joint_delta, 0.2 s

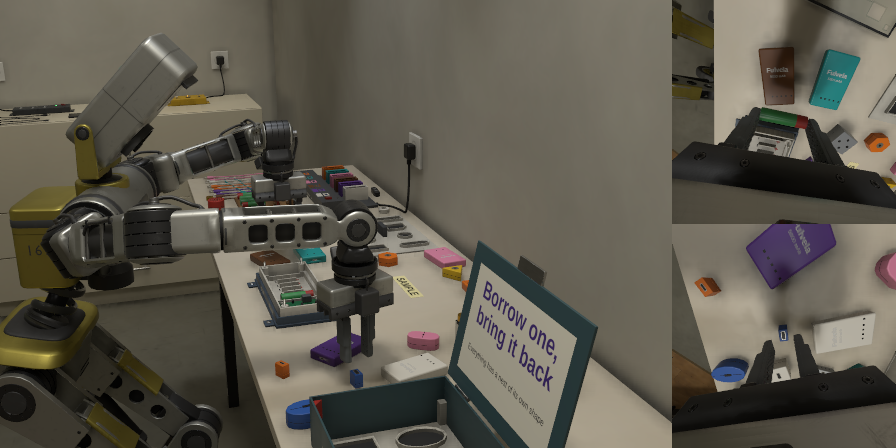R joints 117 48 -122 64 -69 88 -110, 529 -397 860, 0 0 -100, 86 51 0, 28. L joints 100 38 -79 112 105 -103 2, 376 126 892, 0 0 -100, 96 28 0, 64. Torso joints 230. Base. Camera 516 -1533 1430, -1 95 -30, 100 0 -3

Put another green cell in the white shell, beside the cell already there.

R501500500499501502499500 L507373486411488514531486 T499
